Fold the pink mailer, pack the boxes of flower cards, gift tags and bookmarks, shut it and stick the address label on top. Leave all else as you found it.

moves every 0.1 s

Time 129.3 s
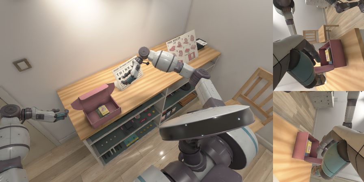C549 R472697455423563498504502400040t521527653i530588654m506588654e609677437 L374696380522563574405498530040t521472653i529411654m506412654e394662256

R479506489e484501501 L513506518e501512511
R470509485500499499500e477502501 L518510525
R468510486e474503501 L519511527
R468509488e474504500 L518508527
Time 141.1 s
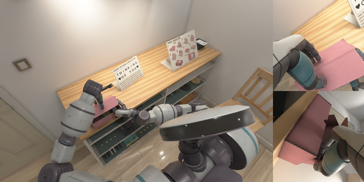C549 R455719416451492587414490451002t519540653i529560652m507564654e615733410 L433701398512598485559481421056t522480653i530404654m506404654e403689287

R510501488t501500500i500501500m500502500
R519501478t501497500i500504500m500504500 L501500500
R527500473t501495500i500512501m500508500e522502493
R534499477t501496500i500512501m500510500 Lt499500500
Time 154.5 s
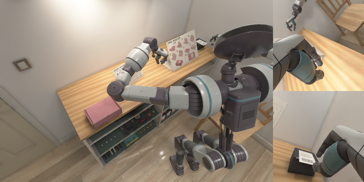C549 R705714619460574553476435572007t522539653i524577654m508555592e778663471 L549697509495598520403500474012t521458653i530426655m506426654e465680409

Ri499504501
R500500501
R499500501
R499500500
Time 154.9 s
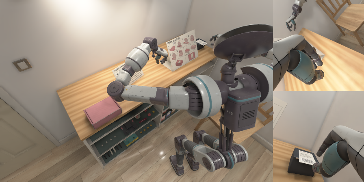C549 R705714619460574553476435572011t522536653i523580655m508554593e778663471 L549697510495598520403500474012t521458653i530426655m506426654e465680409

hold
hold
hold
R497503501502499502500
R497505501504499503500
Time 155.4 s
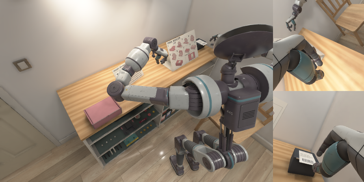C549 R705714619459574554476434571011t522536653i523580655m508555593e777664471 L549697509495598520403500474012t521458653i530426655m506426654e465680409

R499508501505500504500
R500507501506500504500
R499507501506500504500
R498511503509500507500e495525500
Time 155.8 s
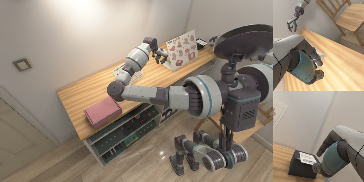C549 R704717620455567559480428566011t522536653i523580655m508554593e777673470 L549697510495598520403500474012t521458653i530426655m506426654e465680409

R496520505515500512500e489535503
R495526507519501514500e482541509
R494525510518501513500
R492518513513501510500
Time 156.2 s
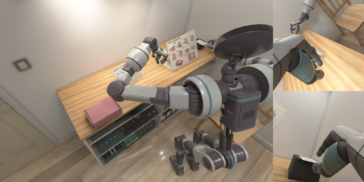C549 R702724623446544571493413549011t522536653i523581655m508555593e771687473 L549697510495598520403500474012t521458653i530426655m506426654e465680409

R488511514508501506500
R487504515505501503500t500502500i500498500
R488502515t500505500i501496500
R491502513501500501500i501495500
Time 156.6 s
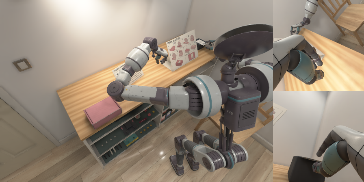C549 R698727629444535575499409542008t522538653i523579655m508554593e763695479 L549697509495598520403500474012t521458653i530426655m506426654e465680409

Rt500504500i501495500
R499501502t500503500i500496500
Rt500503500i500496500
Rt499503500i500496500
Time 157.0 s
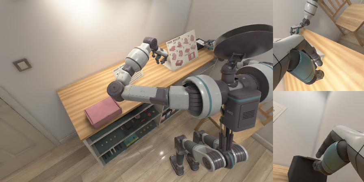C549 R696727631443534575499409541001t522542653i524573655m508554593e761696480 L549697510495598520403500474012t521458653i530426655m506426654e465680409

Rt499503500i500495500
Rt500504500i501495500
Rt500504500i500495500
Rt500504500i500496500
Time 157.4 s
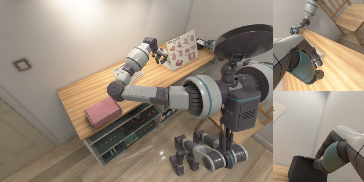C549 R696727631443535575499409542000t521547653i525568655m508554593e761696480 L549697510495598520403500474012t521458653i530426655m506426654e465680409

Rt500502500i500500499
Rt500504499i501494498m500500499
Rt501509497i502489496m500500496
R500498499t502513495i503485495
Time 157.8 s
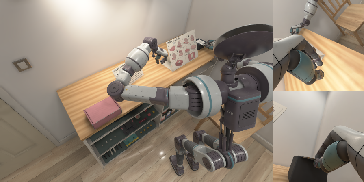C549 R696727631443534575499409541000t521548653i525566655m508555591e761696480 L549697509495598520403500474012t521458653i530426655m506426654e465680409

R502491497m500500496
R504484494i502485495m500500496
R506478490m500500496
R509474488t501509497i501488496m500500496
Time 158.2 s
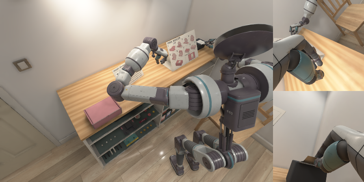C549 R698722629444535575499409541000t521550652i525564655m508555586e764693478 L549698510495598520403500474012t521458653i530426655m506426654e465680409

R509471488t501506498i501492497m500500496e518482488
R510468487t501505499i501495498m500500496e519480487
R509468483m500500496e520481484
R506472475t501506498i501493497m500501497e522482478
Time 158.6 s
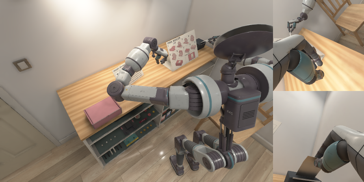C549 R701709623444534575500409541000t521549652i525565655m508555581e772686472 L549697510495598520403500474012t521458653i530426655m506426654e465680409

R501480463t502508498i502491497e524482473
R496486453t502509497i502489496
R492491447t502510497i502488496
R488494444t502511496i502487495
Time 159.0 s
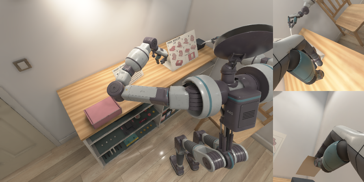C549 R701702605444535575500409541000t521550652i525565655m508556579e783678459 L549697509495598520403500474012t521458653i530426655m506426654e465680409

R483496445500500500500
R476497447500502500500
R468498451500503500500
R462499455499504500500
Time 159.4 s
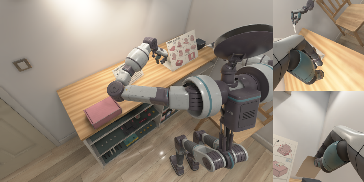C549 R692700583447535577501409541000t521550652i526565655m508556579e789670449 L549697509495598520403500474012t521458653i530426655m506426654e465680409

R458500458499504500500
R456501460499505499500
R455501461499505499500e495510508
R455500461500505500500
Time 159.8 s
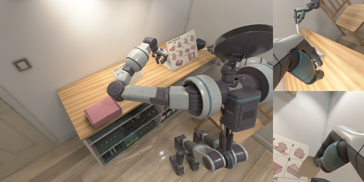C549 R674701566453536581503410543000t521550652i526565655m508556579e789671449 L549697509495598520403500474012t521458653i530426655m506426654e465680409

R455499460500505500500
R455501460499505499500
R456500461499505499500
R460500465499505500500t503510497i501489496
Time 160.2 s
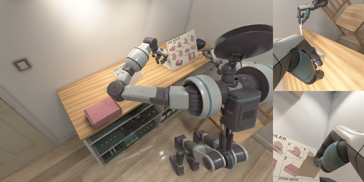C549 R656700550460537584506410543000t521550652i526565655m508556579e783682455 L549697509495598520403500474012t521458653i530426655m506426654e465680409

R468500472500504500500i501488496e481529519
R478500481500503500500i502489496
R489500491t503509497i502490496
Rt503505499i501495498m500500499
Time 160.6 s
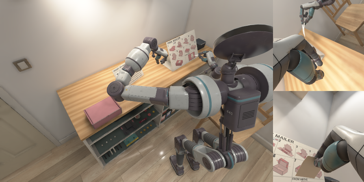C549 R647700541464538585509410543000t522549652i526564655m508556579e777692461 L549697510495598520403500474012t521458653i530426655m506426654e465680409

Rt502504499i500496499
Rm501500500
Rm500500501 B499501500
B498503502
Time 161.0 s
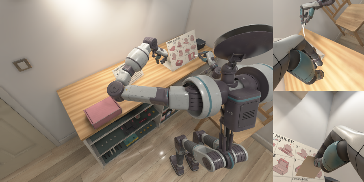C549 R647700541464538585509410543000t522549653i525565655m509556579e777692461 L549697509495598520403500474012t521458653i530426655m506426654e465680409

B496506504
B493509506
B490513507
B487517509
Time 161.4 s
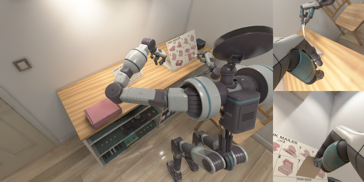C549 R642700538462538585508410543000t522549653i525565655m508556579e773692460 L544698505494598520404500473012t521458653i530426655m506426654e462680403

B485520511
B482523513
B480525515
B478528517
